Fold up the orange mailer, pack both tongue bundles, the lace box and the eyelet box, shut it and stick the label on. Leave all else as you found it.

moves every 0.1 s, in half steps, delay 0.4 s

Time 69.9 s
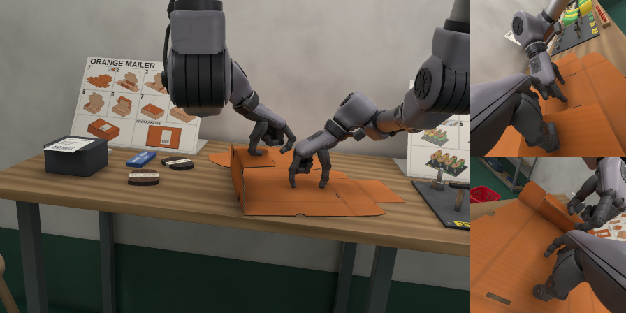C517 R553587492500600500400500499039t516509625i524582625m505544573r489540565l473538559e594515423 L528571490507600503410507457029t516483608i524423609m505456575r489460566l473462560e489515404

R507468495t499495498i500505497m500500501r500500501 L498438498t499501501
R518454520502506502500t500504493i500496492l500500501 L500418498
R537462547502510504500t500509488i499491487 L502416502t500501501i500499501
R553484565500514504500t500510486i499491487 L500440500500502500500t500505505i500496506
R560502575500516504500t500510498i499493499m500500499r500500499l500500499 L496480498498506502500t500508509i500493510
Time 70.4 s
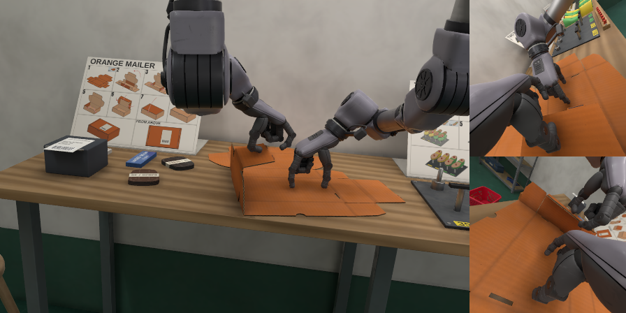C517 R554585491500600500400500499048t515503624i524589625m505544574r489540566l473538559e594515421 L527564490506600503410507457029t515484609i524423609m505456575r489460566l473462560e489515403

R563510580501516506500t500499499i500500499m500499500r500500499l500499500 L492536497498514504500t500510513i501490513
R565510580501516506500t500500497i500500498m500500501r500501500 L490582497498520504500t500507510i500492510
R565510580502518504500t501503498i500497498m500500499r500500499l500500499 L491608495497522506500
R558510575502516504500t501513497i499489497m500500497r500500497l500500498 L489612493497520506500i500499502
R549508562502514502500t500500498i500500498m500501500r500500501l500501500 L489604495499520506500
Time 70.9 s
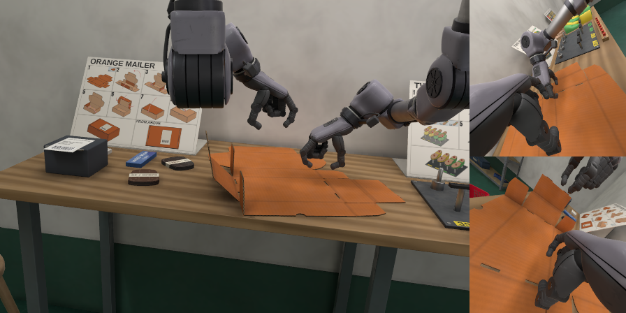C517 R567581507496600500401496511029t515516614i524577614m505543574r489540566l473538559e604513433 L527554490505600503408506461042t515492618i524415620m505456575r489460566l473462560e489515405

R539506547502510502500t500503497i500498497m500501500r500500501l500501500 L491592495499518506500
R520504522t500494499i501506500m500500502r500500502l500500501 L495570495500512504500t500501500
R505502507500502500500 L496548496
L496538498
L500530500
